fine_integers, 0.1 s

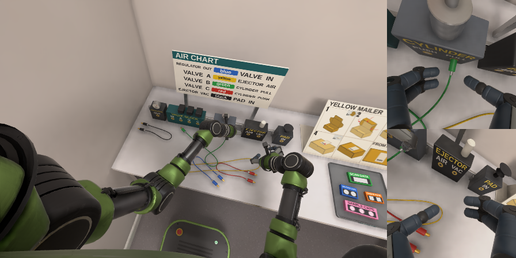R 539 -223 116, 70 0 -72, 40 -83 40, 40, tips 0 -29 130, 12 28 131, -12 28 131. L 637 -39 64, 46 -7 -88, 12 -98 14, 41, tips 0 30 130, 12 -28 131, -12 -29 131. Base. Camera 100 15 904, 52 13 -84, 24 -97 0
53884,-22343,11628,25980,8009,10529,4032,0,-2894,12977,1151,2848,13065,-1152,2848,13065,63715,-3940,6385,29415,2251,7172,4089,0,2963,12957,1152,-2802,13066,-1151,-2871,13064,0,0,0

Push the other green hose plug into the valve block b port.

53971,-22313,11595,25977,8009,10514,4014,0,-2871,12970,1151,2843,13056,-1152,2843,13056,61617,-2193,8305,27281,3202,8600,4095,0,2964,12951,1152,-2799,13057,-1151,-2781,13075,-14,2,0
